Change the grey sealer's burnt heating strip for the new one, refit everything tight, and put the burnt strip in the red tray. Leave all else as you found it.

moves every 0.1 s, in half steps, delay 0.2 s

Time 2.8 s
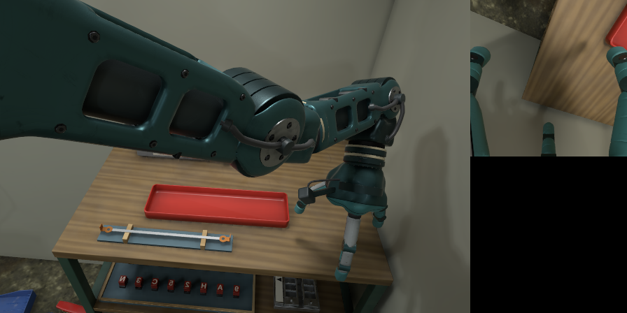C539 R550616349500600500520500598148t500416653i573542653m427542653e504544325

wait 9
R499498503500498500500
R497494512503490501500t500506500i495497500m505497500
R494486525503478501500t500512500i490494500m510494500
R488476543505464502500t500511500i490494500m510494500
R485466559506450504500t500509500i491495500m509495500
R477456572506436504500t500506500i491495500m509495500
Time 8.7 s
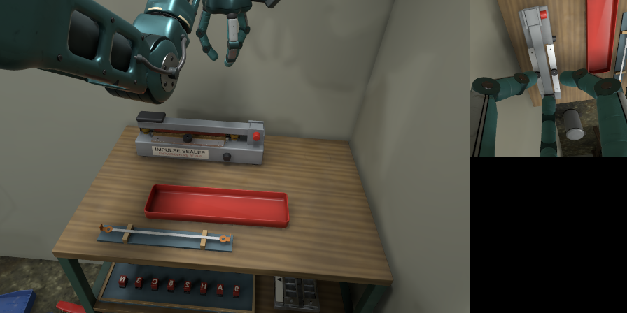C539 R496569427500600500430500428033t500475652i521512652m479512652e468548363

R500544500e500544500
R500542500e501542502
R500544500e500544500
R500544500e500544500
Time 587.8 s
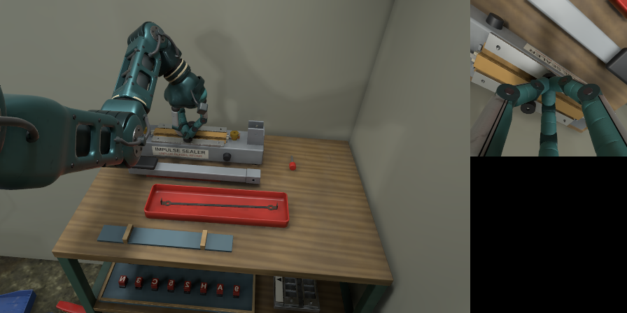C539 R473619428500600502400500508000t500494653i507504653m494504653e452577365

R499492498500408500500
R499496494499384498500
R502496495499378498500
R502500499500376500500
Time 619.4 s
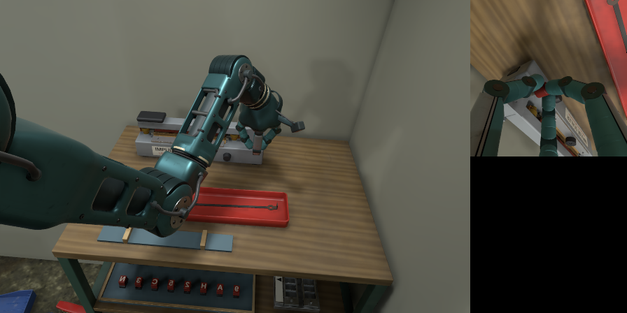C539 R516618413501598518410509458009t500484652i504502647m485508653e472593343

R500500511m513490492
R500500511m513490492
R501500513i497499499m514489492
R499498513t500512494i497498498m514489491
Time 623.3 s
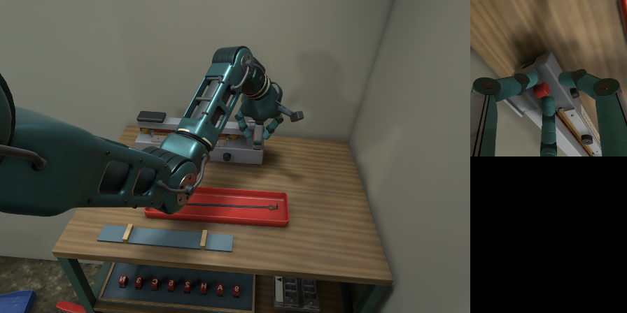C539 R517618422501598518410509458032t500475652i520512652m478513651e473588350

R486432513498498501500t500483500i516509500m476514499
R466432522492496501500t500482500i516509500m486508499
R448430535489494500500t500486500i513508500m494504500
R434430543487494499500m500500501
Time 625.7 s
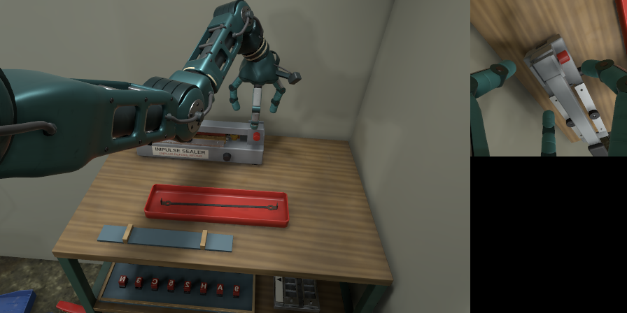C539 R516608433499600500410499456091t500446652i546527652m453527653e476567367

R500532500
R500518500
R500506500
hold
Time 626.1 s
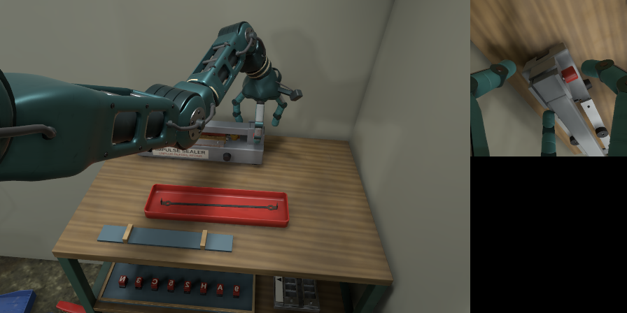C539 R518617433500600500410500456091t500446652i546527652m453527653e476569365

hold
R499500503
R498500505
R500498509
R501500508
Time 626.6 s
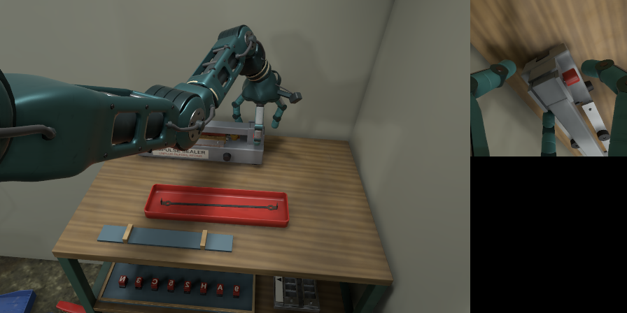C539 R518618433500600500410500456091t500446652i546527652m453527653e476569365

R501500506
hold
R502498504
R501500502
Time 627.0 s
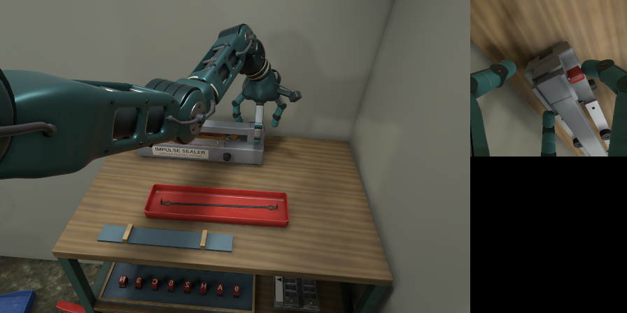C539 R518618435500600500410500456091t500446652i546527652m453527653e477567366

R501500502
hold
hold
hold
R499500494
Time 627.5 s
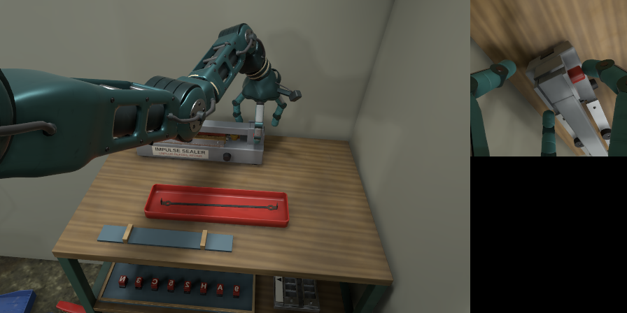C539 R518618435500600500410500456091t500446652i547527652m453527653e477566367

R500496489
R500480489
R499458492
R498438490
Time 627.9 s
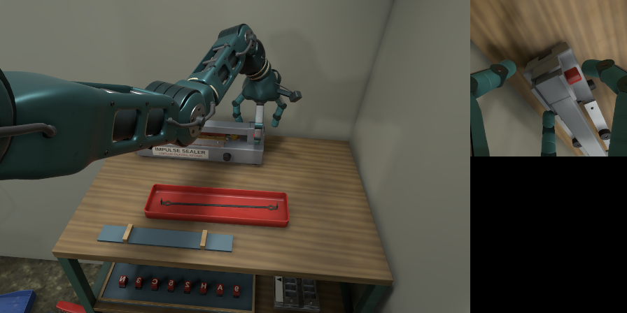C539 R518618434500600500410500456091t500446652i547527652m453527653e477567366

R499422487
R499412487
R500408489
R500414489
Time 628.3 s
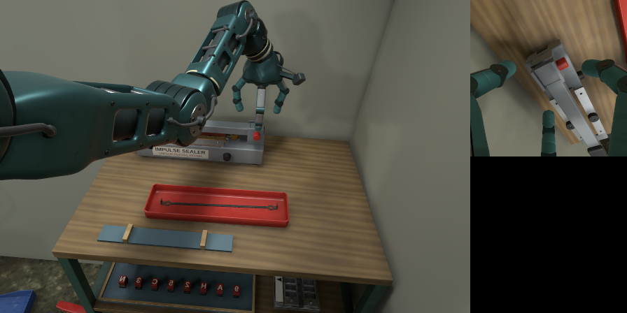C539 R518604432500600500410500456091t500446652i547527652m453527653e477567366

R500426489
R499444492
R500460496
R499480498
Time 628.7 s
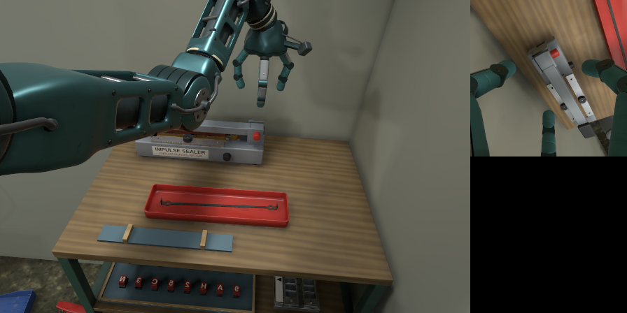C539 R517587430500600500410500456091t500446652i547527652m453527653e478562368

hold
R500500500
hold
hold
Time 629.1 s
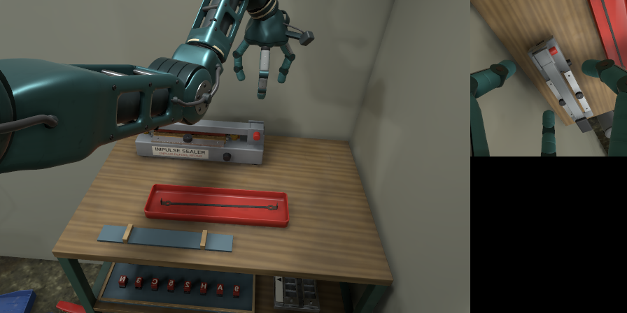C539 R517583429500600500410500456091t500446652i547527652m453527653e479559369

hold
hold
hold
hold
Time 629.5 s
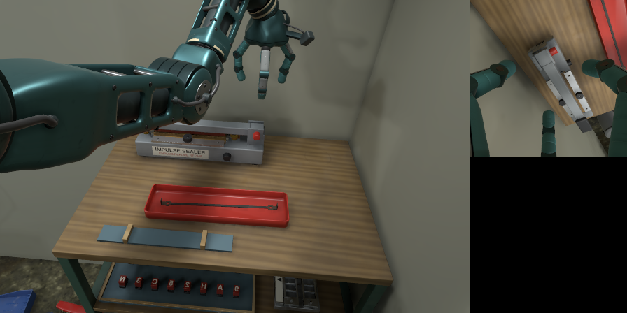C539 R517583429500600500410500456091t500446652i547527652m453527653e479559369

hold
hold
hold
hold
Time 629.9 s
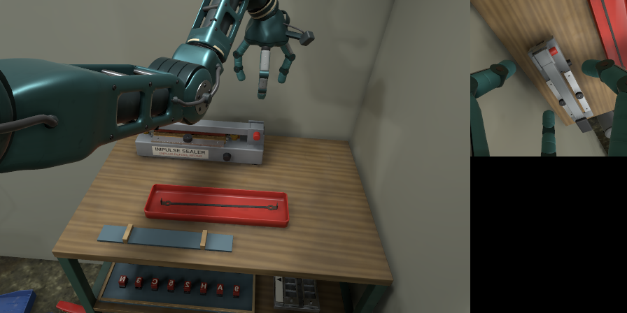C539 R517583429500600500410500456091t500446652i547527652m453527653e479559369

done
